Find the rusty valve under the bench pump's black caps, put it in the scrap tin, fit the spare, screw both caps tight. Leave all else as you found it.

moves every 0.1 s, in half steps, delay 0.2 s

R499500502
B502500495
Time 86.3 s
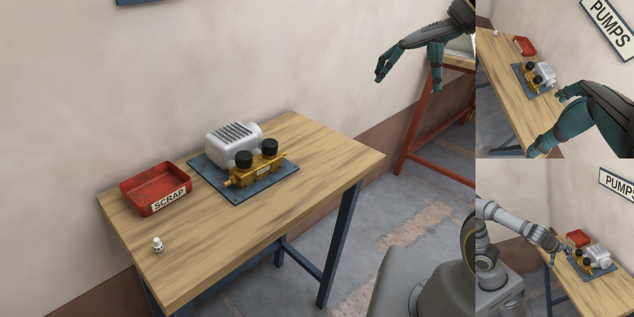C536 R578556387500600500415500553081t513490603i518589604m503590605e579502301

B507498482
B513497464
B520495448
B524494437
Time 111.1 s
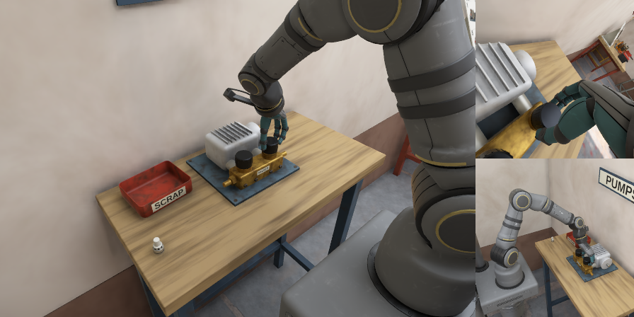C536 R519604410489599491571514569045t513510605i517568605m503568605e538512336

R499502497497644501500
R499500497497644501500
R499500497498644499500
R501500498500644500500
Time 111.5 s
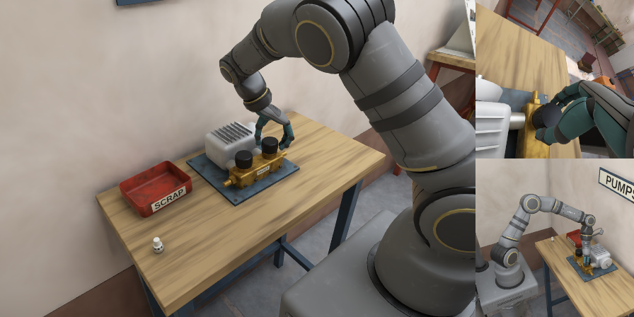C536 R519604410485599502598515490045t513510605i517568605m503568605e528522343

R501500498500644500500
R500498500499614502500
R500498500499568502500
hold
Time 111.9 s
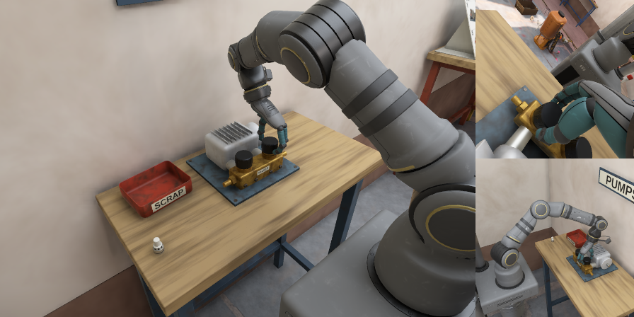C536 R519605410492599512557515419045t513510605i517568605m503568605e526530353

hold
hold
R502500501500492500500t500503500i500497500m500496500
R502500501500486500500t500505500i500495500m500495500
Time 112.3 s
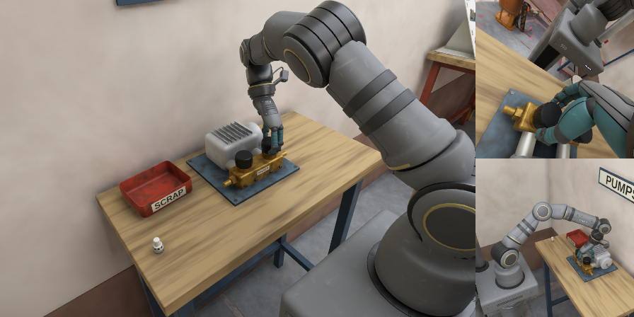C536 R519604410495599514530515406045t513510605i517568605m503568605e528530355

R502498501500472500500t500505500m500495500
R502498501500454500500t500505500i500495500m500495500
R502498501500420500500t500502500i500499500m501499500
R503500502500388500500t500507499i500495499m501498499
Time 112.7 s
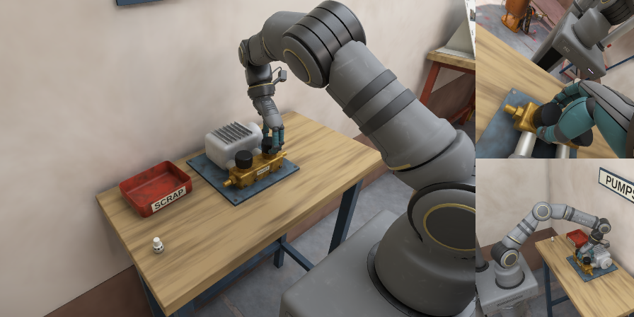C536 R519605410494599514537515408038t513514605i517565605m503564606e527530355

R502500504501366498500t500512498i500492499m501496499
R502498504501358498500t499514497m500495498
R501498503501358498500t499512498m500496499
R501498503501358498500t499510498i500494499
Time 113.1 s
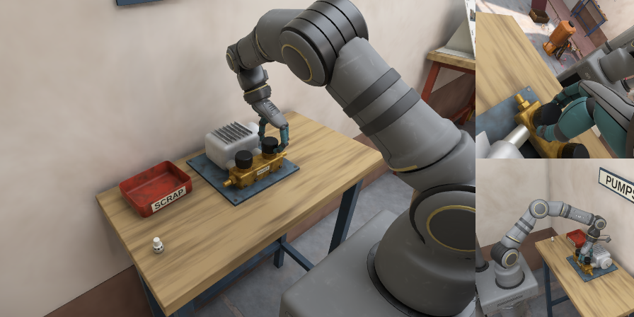C536 R519605410488599508581515443036t514514605i517563605m504563605e526527350

R501498503501356498500t499511498
R501498503500356500500t499513498i500493499
R501498503500356500500
R502498501500356500500
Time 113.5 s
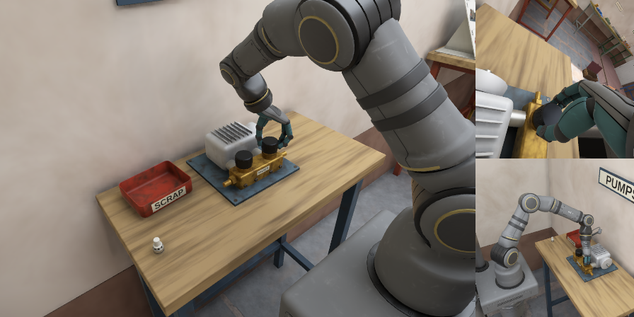C536 R519604410486599497596514523036t514514605i517563605m503563605e530518340

R500498500500356500500
R500498500500360500500
R500498500500374500500
R502500501502390501500
